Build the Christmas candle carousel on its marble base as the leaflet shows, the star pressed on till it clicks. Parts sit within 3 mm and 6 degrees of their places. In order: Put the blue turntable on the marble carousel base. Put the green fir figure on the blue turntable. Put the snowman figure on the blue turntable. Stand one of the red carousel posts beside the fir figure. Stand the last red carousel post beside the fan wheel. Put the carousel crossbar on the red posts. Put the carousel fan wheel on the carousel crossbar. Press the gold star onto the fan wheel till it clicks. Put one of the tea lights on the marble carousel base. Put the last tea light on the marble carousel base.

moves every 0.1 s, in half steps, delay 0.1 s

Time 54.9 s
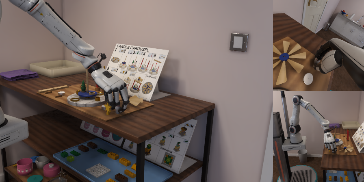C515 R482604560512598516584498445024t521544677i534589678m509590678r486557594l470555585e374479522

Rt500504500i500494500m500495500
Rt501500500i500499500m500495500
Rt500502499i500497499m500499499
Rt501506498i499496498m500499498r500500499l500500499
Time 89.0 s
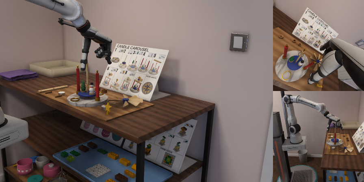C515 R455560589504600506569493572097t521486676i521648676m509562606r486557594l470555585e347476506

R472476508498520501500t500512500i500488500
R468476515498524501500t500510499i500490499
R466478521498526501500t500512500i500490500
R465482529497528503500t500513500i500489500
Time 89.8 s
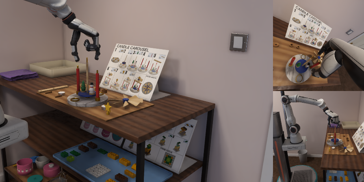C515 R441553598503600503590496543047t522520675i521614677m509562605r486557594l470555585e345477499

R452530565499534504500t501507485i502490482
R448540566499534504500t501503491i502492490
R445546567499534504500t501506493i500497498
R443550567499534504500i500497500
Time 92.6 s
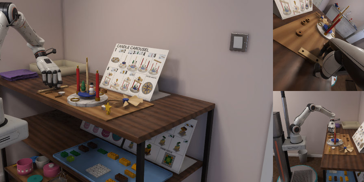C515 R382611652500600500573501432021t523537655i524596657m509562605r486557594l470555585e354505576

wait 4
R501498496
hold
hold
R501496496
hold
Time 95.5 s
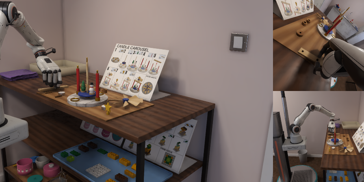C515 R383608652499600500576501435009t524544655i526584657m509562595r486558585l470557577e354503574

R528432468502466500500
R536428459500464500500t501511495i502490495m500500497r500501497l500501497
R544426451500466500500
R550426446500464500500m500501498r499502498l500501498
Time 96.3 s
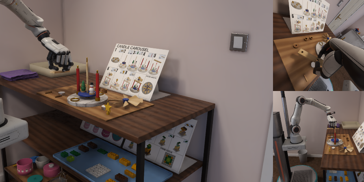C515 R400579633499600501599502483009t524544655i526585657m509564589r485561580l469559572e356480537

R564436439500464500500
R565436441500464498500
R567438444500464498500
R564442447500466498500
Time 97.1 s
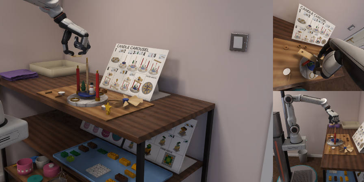C515 R428554610498600500593502537009t525544655i526585657m509564589r486561580l469559572e351476504

R546478478500466498500
R539488482502466499500
R532502485502468499500
R526512486502474499500
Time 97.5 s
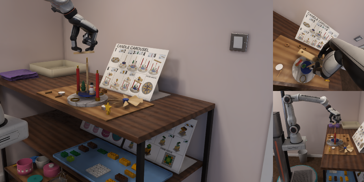C515 R438549606498600499579502561009t525544655i526585657m509564589r486561580l469559572e349476504

R515514487500482498500
R511512490500488498500
hold
R501502496
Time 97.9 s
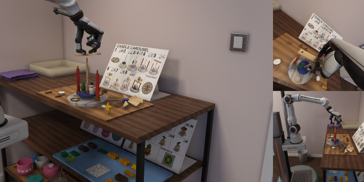C515 R442552603499600499569501573009t525544655i526585657m509564589r486561580l469559572e350476506

hold
hold
R500500500
hold
R498500500
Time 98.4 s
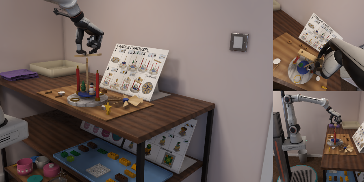C515 R443552603499600499569501573009t525544655i526585657m509564589r486561580l469559572e350476506

R498502501
hold
hold
hold
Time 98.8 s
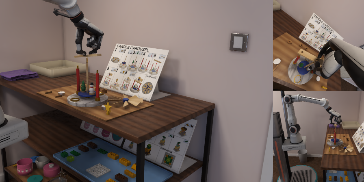C515 R442553603499600499569501573009t525544655i526585657m509564589r486561580l469559572e350476506

R500498498503498505500
R501498496506498508500
R501500496508500508500
R501500496508500510500
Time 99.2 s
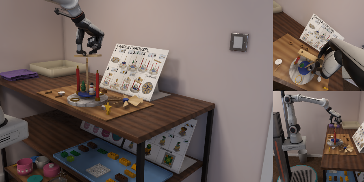C515 R442553603496600502568502573009t525544655i526585657m509564589r486561580l469559572e350476506

R501500496508500510500
R501500496508500508500
R501500496508500508500
R500498498507500506500
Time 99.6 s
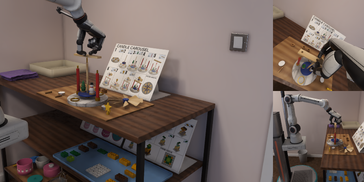C515 R442553603489599508568502574009t525544655i526585657m509564589r486561580l469559572e350476507

R500498498503500503500
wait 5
R500498498
hold
hold
hold
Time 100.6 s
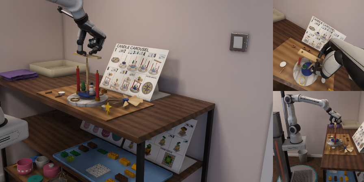C515 R442553603487599510568502574009t525544655i526585657m509564589r486561580l469559572e351476507

R499502498
R498506500500502500500
R498508500
R498508500
R499508498
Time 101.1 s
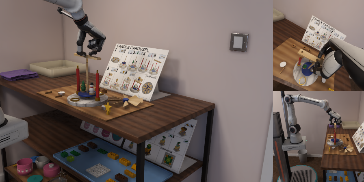C515 R442554603487599510568502573009t525544655i526585657m509564589r486561580l469559572e351476507

R500510498
R500510500
R500510500
R499510498
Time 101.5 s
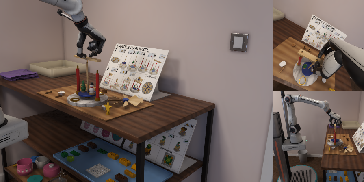C515 R442556603487599510568502573009t525544655i526585657m509564589r486561580l469559572e351476508

R499510498
R500508500
R500508500
R500510498
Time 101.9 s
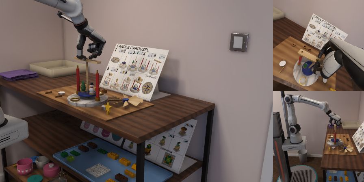C515 R442559603487599510568502573009t525544655i526585657m509564589r486561580l469559572e351476508

R500510498
R498510500
R498508500
R500508498
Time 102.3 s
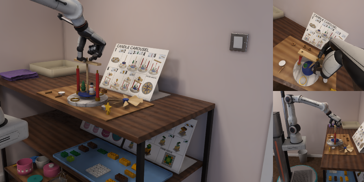C515 R442561603487599510568502573009t525544655i526585657m509564589r486561580l469559572e352476508

R500510498
R500510498
R498508500
R498508500
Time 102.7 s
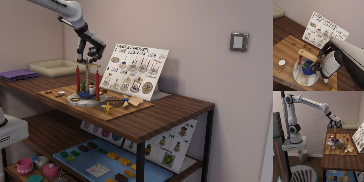C515 R442563603487599510568502573009t525544655i526585657m509564589r486561580l469559572e352476508

R498510500
R500510498
R500508498
R500508498
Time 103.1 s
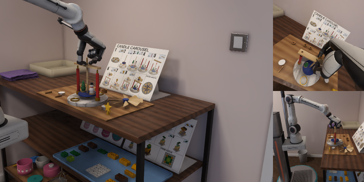C515 R442566603487599510568502573009t525544655i526585657m509564589r486561580l469559572e352476509

R500508500
R500510500
R499510498
R499510498
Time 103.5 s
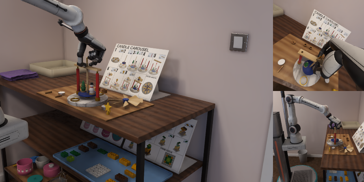C515 R442568603487599510568502573009t525544655i526585657m509564589r486561580l469559572e353476509

R499508498
R500510500
R500510500
hold
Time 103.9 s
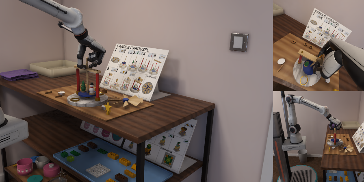C515 R442570603487599510568502573009t525544655i526585657m509564589r486561580l469559572e353476510

R499502498
R500498498
R500498500
hold
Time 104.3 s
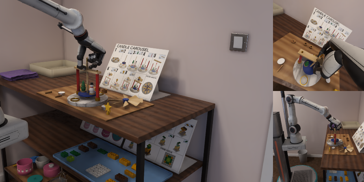C515 R442571603487599510568502573009t525544656i526584657m509564589r486561580l469559572e354476510

hold
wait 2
Rt501506497i501495498
Rt500501500i500499500
Rt500499500i500501500
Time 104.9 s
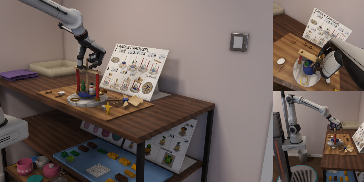C515 R442571603487599510568502573009t525544655i526585657m509564589r486561580l469559572e354476510

Rt500498500i500502500
Rt500497500i500503500
Rt500495500i499507500m500499505r500498503l501498503
R499500498t499493500i498510499m500499508r500496505l500499505
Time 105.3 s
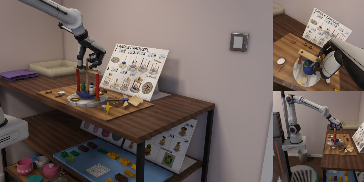C515 R442571603487599510568502573013t524542656i526587657m509564590r486561580l469559572e354476510

Rt500496499m500499508r500497509l501498508
Rm500500508r500499508l501498507
Ri500501500m500499507r500500506l500500504
Rm500499506l500500502
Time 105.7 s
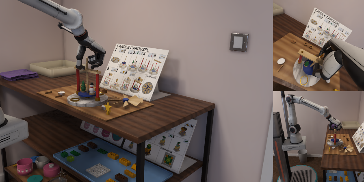C515 R442571603487599510568502573022t524537655i524596656m509563600r486558590l469556581e354476510

Rm500499504r500500503l501500502
Rl501499503
Rr500500502
hold
hold
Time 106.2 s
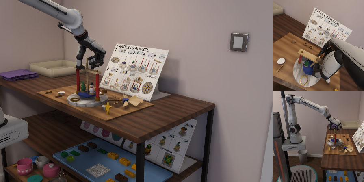C515 R442571603487599510568502573021t524537655i524596656m509562605r486558593l469556584e354476510

R503478497t499498500i499502500
R505458495
R508442494i500502500
R508438494
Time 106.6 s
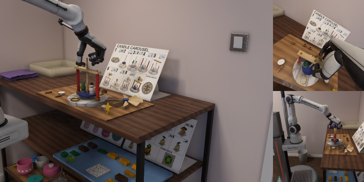C515 R443565602487599510568502573023t524535655i524598656m509562605r486558593l469556584e353476509

R510436494
R510442492
R516462493498496500500
R528484496499490498500
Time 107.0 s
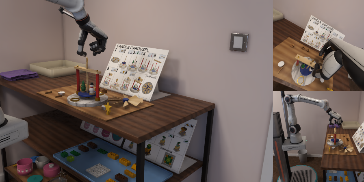C515 R445552601487599510568501573024t524535655i524598656m509562605r486558593l469556584e351476508

R548516495497484497500
R568540491497482497500
R578558490497482495500
R581566486499484494500
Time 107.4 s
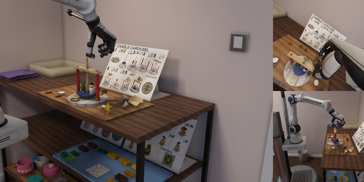C515 R457557600488599506559502581024t524535655i524598656m509562605r486558593l469556584e359476513

R578570483499486494500
R576572483499488496500
R572576484499490494500
R569582485499488494500
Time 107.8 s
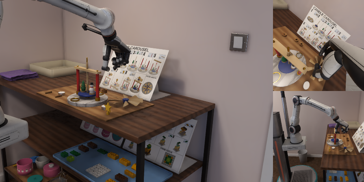C515 R474572597491600503549502587024t524535655i524598656m509562605r486558593l469556584e376479521

R558584487500486492500
R549588491500484492500
R536582494498480489500
R525572500498480489500
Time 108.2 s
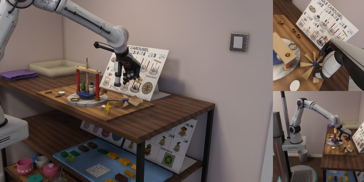C515 R487591594495600501538501592024t524535655i524598656m509562605r486558593l469556584e392486526

R518548500500486492500
R515530497501492494500
R509512496
hold
